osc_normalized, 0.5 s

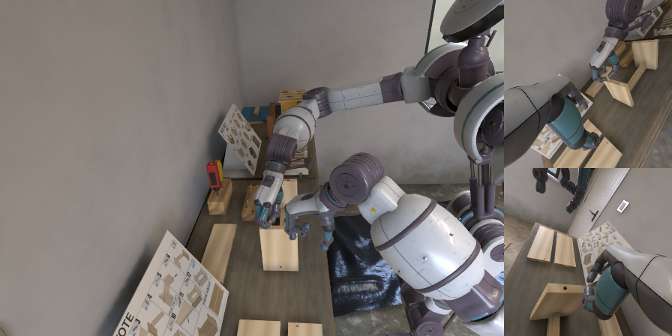R 634 173 1032, 6 14 -99, 45 88 16, 1, tips 24 42 133, 27 72 136, 9 55 85. L 517 353 1136, 0 0 -100, -89 45 0, 41, tips 22 -16 154, 22 -100 155, 9 -54 93. Base. Camera 531 980 1704, 15 -86 -49, -99 -12 -9

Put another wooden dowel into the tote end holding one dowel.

[0.000, 0.000, 0.000, 0.000, 0.000, 0.000, 0.87, 0.000, -0.008, 0.000, 0.002, 0.024, -0.006, 0.000, -0.002, 0.047, 0.000, 0.000, 0.000, 0.000, 0.000, 0.000, 0.31, 0.000, 0.000, 0.000, 0.000, 0.000, 0.000, 0.000, 0.000, 0.000, 0.000, 0.000, 0.000]
